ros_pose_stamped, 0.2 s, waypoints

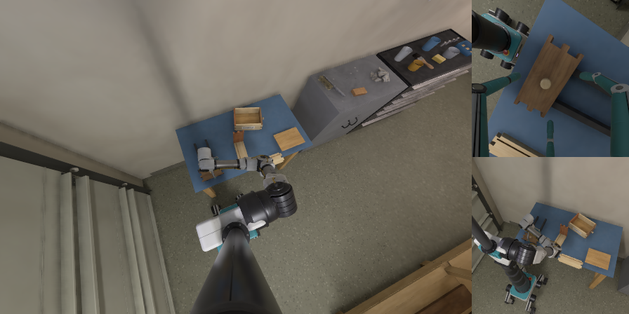R 421 14 64, 0 0 -100, 100 0 0, 135, tips 0 -74 199, 64 37 199, -64 37 199. Base. Camera 27 -27 1224, 33 -14 -93, -38 -92 0
pose: {position: {x: 0.4211, y: 0.0138, z: 0.0640}, orientation: {x: -0.707, y: -0.708, z: 0.002, w: 0.001}}
gripper: {position: 0.1351}
thumb: {thumb_x: 0.0000, thumb_y: -0.0741, thumb_z: 0.1993}
index: {index_x: 0.0642, index_y: 0.0369, index_z: 0.1995}
middle: {middle_x: -0.0640, middle_y: 0.0366, middle_z: 0.1993}
base: {forward: 0.0000, left: 0.0000, turn_left: 0.000}

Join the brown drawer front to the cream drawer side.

pose: {position: {x: 0.4206, y: 0.0145, z: 0.0420}, orientation: {x: -0.707, y: -0.708, z: 0.002, w: 0.000}}
gripper: {position: 0.1349}
thumb: {thumb_x: 0.0000, thumb_y: -0.0739, thumb_z: 0.1992}
index: {index_x: 0.0644, index_y: 0.0365, index_z: 0.1993}
middle: {middle_x: -0.0642, middle_y: 0.0367, middle_z: 0.1993}
